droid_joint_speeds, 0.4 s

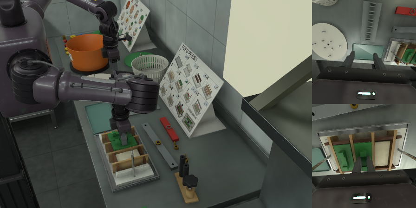R joints 82 24 -112 110 -69 -16 -4, 347 -61 98, 0 0 -100, -1 -100 0, 15. L joints 116 62 -125 119 -74 5 -37, 410 282 230, 0 0 -100, -1 -100 0, 56. Torso joints 883. Base. Camera 124 -1076 1008, 28 77 -58, 94 -35 -2

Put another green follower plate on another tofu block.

[-0.03, 0.00, -0.02, -0.03, 0.03, -0.03, -0.03, 0.94, 0.00, 0.00, 0.00, 0.00, 0.00, 0.00, 0.00, 0.49, 0.000, 0.000, 0.000, 0.000]
